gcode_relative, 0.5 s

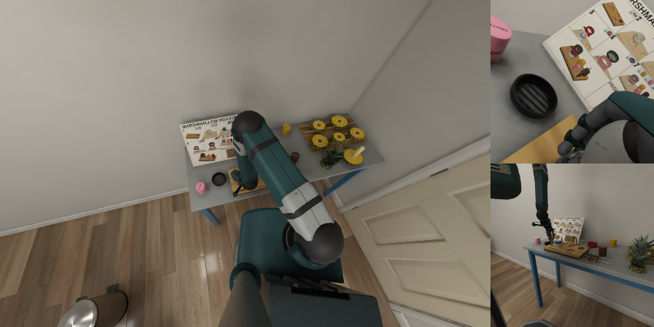R 386 268 948, 2 -1 -100, 78 63 1, 3, tips 15 38 123, 21 56 125, 4 56 125. Base. Camera 5 180 1871, 48 5 -87, 10 -100 0

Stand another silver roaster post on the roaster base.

G91 G1 X0.0 Y0.0 Z-6.0 A0.0 B0.0 C0.0 S0.0
M100 (thumb) 0.7 -6.0 2.0
M100 (index) 0.4 2.9 1.0
M100 (middle) -0.5 4.7 1.9
